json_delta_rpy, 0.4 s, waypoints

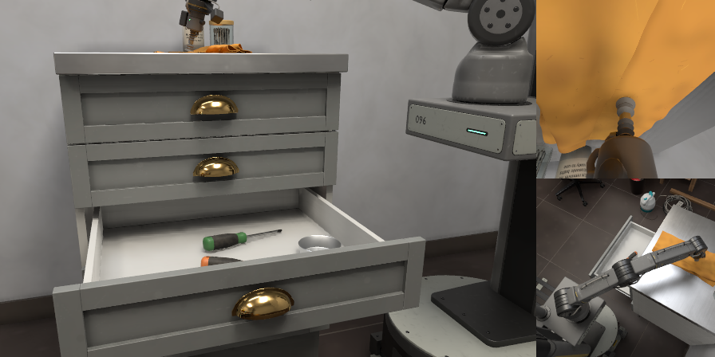R 613 -441 419, 23 -18 -96, 81 58 8, 40. Camera 789 755 409, -30 -92 -27, -95 31 0

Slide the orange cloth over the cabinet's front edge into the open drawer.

{"arm": {"position": {"x": 0.0, "y": 145.1, "z": -10.8}}}
